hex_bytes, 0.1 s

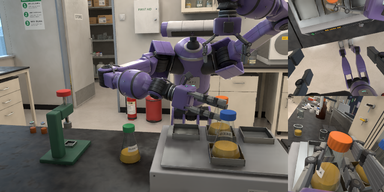R 257 279 811, 84 17 -51, -50 -8 -86, 44. L 304 140 935, 0 100 0, -98 0 18, 128. Camera 1390, -1 27 96, 100 3 0

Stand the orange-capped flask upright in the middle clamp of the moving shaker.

7FB8097EC800800800586800800800800800800001
